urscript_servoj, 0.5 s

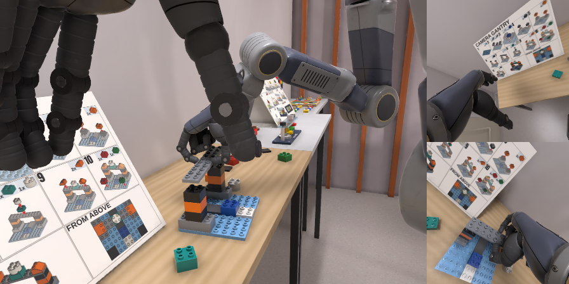R joints 77 1 -112 109 -24 -80 40, 408 -63 106, 0 0 -100, 99 -12 0, 16, tips 17 25 107, 17 67 108, 6 45 63, -11 43 56, -22 42 51. L joints 37 14 -1 135 24 -115 -20, 349 311 259, 0 0 -100, -100 0 0, 96, tips 15 12 123, 21 -106 124, 4 -106 125, -13 -107 122, -28 -104 102. Torso joints 697. Base. Camera 276 452 296, 21 -94 -26, -98 -20 -5
servoj([1.3509, 0.0138, -1.9622, 1.9044, -0.4103, -1.4002, 0.6992]) # right
rq_move(212) # right
set_thumb([0.017, 0.025, 0.107]) # right
set_index([0.017, 0.067, 0.108]) # right
set_middle([0.006, 0.045, 0.063]) # right
set_ring([-0.011, 0.043, 0.056]) # right
set_little([-0.022, 0.042, 0.051]) # right
servoj([0.6531, 0.2405, -0.0121, 2.3480, 0.4123, -2.0110, -0.3520]) # left
rq_move(0) # left
set_thumb([0.015, 0.012, 0.123]) # left
set_index([0.021, -0.106, 0.124]) # left
set_middle([0.004, -0.106, 0.125]) # left
set_ring([-0.013, -0.107, 0.122]) # left
set_little([-0.028, -0.104, 0.102]) # left
set_torso([0.697])
set_base([0.000, 0.000, 0.0000])

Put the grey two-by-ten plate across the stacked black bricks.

servoj([1.3369, 0.0439, -1.9699, 1.8834, -0.3978, -1.3835, 0.7390]) # right
rq_move(253) # right
set_thumb([0.017, 0.030, 0.104]) # right
set_index([0.018, 0.059, 0.105]) # right
set_ring([-0.011, 0.044, 0.056]) # right
set_little([-0.022, 0.042, 0.050]) # right
set_base([0.000, 0.000, 0.0001])
